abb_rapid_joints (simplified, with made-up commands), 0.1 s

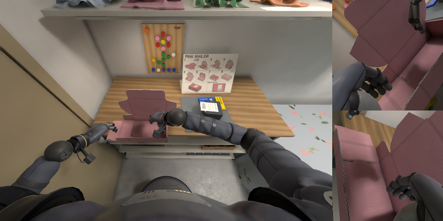R joints 45 24 -72 113 31 -69 32, 433 47 889, 1 1 -100, 67 74 2, 83, tips 15 -2 124, 21 96 125, 4 96 125, -12 96 122, -28 97 106. L joints -37 46 15 133 51 -41 -7, 376 290 899, 24 -12 -96, -87 41 -27, 41, tips 15 -19 124, 21 -75 125, 4 -75 125, -12 -76 122, -28 -77 109. Torso joints 746. Base. Head 0 53. Camera 125 0 1449, 61 0 -80, 0 -100 0
T_ROB_R: MoveAbsJ [45.3,23.6,-72.3,112.6,31.5,-68.9,32.4], v10, fine, tool0;
T_ROB_R: g_MoveTo 83.1;
T_ROB_R: Set_thumb [15.1,-2.1,124.3];
T_ROB_R: Set_index [20.9,95.7,125.0];
T_ROB_R: Set_middle [3.7,96.2,124.9];
T_ROB_R: Set_ring [-12.3,95.5,122.0];
T_ROB_R: Set_little [-27.7,96.8,106.2];
T_ROB_L: MoveAbsJ [-37.0,45.5,15.3,132.8,51.2,-41.3,-7.3], v10, fine, tool0;
T_ROB_L: g_MoveTo 40.6;
T_ROB_L: Set_thumb [15.2,-19.0,124.1];
T_ROB_L: Set_index [20.6,-74.5,125.1];
T_ROB_L: Set_middle [4.1,-74.7,125.0];
T_ROB_L: Set_ring [-12.2,-75.7,121.8];
T_ROB_L: Set_little [-27.9,-77.4,109.5];
Set_torso [745.9];
Set_base [0.0,0.0,0.0];
Set_head [0.0,52.7];

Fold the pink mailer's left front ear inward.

T_ROB_R: MoveAbsJ [45.6,23.4,-72.8,112.6,30.7,-69.1,34.2], v30, fine, tool0;
T_ROB_R: g_MoveTo 83.0;
T_ROB_R: Set_thumb [15.2,-2.0,124.3];
T_ROB_R: Set_index [21.0,95.9,125.5];
T_ROB_R: Set_middle [3.7,96.5,125.2];
T_ROB_R: Set_ring [-12.3,95.2,121.9];
T_ROB_R: Set_little [-27.8,97.0,106.1];
T_ROB_L: MoveAbsJ [-37.0,45.5,15.3,132.9,51.0,-41.4,-7.2], v10, fine, tool0;
T_ROB_L: g_MoveTo 40.8;
T_ROB_L: Set_thumb [15.4,-18.7,124.1];
T_ROB_L: Set_index [20.6,-74.7,125.1];
T_ROB_L: Set_middle [4.2,-75.5,124.9];
T_ROB_L: Set_ring [-12.2,-75.5,121.8];
T_ROB_L: Set_little [-27.8,-77.3,109.5];
Set_base [-0.1,0.0,0.0];
